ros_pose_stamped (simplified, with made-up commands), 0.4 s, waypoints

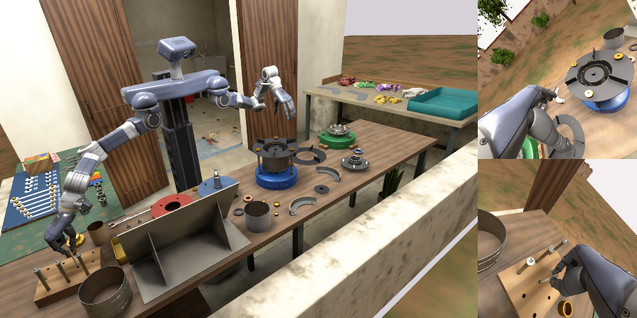R 453 -695 127, 0 0 -100, 27 -96 0, 0, tips 15 37 124, 17 54 125, 7 44 67, -10 41 59, -22 40 54. L 372 409 293, 0 0 -100, -100 9 0, 96, tips 15 12 123, 21 -106 124, 4 -106 125, -13 -107 122, -28 -104 102. Base. Camera 1378 -570 782, -74 49 -47, 59 80 -9
right_pose: {position: {x: 0.4531, y: -0.6952, z: 0.1275}, orientation: {x: -0.991, y: -0.137, z: 0.001, w: 0.001}}
right_gripper: {position: 0.0000}
right_thumb: {thumb_x: 0.0151, thumb_y: 0.0367, thumb_z: 0.1240}
right_index: {index_x: 0.0166, index_y: 0.0543, index_z: 0.1253}
right_middle: {middle_x: 0.0067, middle_y: 0.0440, middle_z: 0.0667}
right_ring: {ring_x: -0.0103, ring_y: 0.0414, ring_z: 0.0594}
right_little: {little_x: -0.0216, little_y: 0.0404, little_z: 0.0536}
left_pose: {position: {x: 0.3721, y: 0.4093, z: 0.2928}, orientation: {x: 0.674, y: -0.739, z: -0.001, w: 0.003}}
left_gripper: {position: 0.0960}
left_thumb: {thumb_x: 0.0151, thumb_y: 0.0120, thumb_z: 0.1231}
left_index: {index_x: 0.0211, index_y: -0.1057, index_z: 0.1242}
left_middle: {middle_x: 0.0040, middle_y: -0.1062, middle_z: 0.1253}
left_ring: {ring_x: -0.0125, ring_y: -0.1069, ring_z: 0.1215}
left_little: {little_x: -0.0281, little_y: -0.1044, little_z: 0.1022}
base: {forward: 0.0000, left: 0.0000, turn_left: 0.000}

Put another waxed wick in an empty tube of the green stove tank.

right_pose: {position: {x: 0.4528, y: -0.6952, z: 0.1893}, orientation: {x: -0.991, y: -0.137, z: 0.001, w: 0.002}}
right_thumb: {thumb_x: 0.0159, thumb_y: 0.0427, thumb_z: 0.1223}
right_index: {index_x: 0.0175, index_y: 0.0481, index_z: 0.1233}
right_middle: {middle_x: 0.0067, middle_y: 0.0439, middle_z: 0.0665}
right_ring: {ring_x: -0.0106, ring_y: 0.0416, ring_z: 0.0593}
right_little: {little_x: -0.0208, little_y: 0.0404, little_z: 0.0542}
left_pose: {position: {x: 0.3723, y: 0.4094, z: 0.2927}, orientation: {x: 0.674, y: -0.739, z: -0.001, w: 0.003}}
base: {forward: 0.0000, left: 0.0001, turn_left: 0.000}
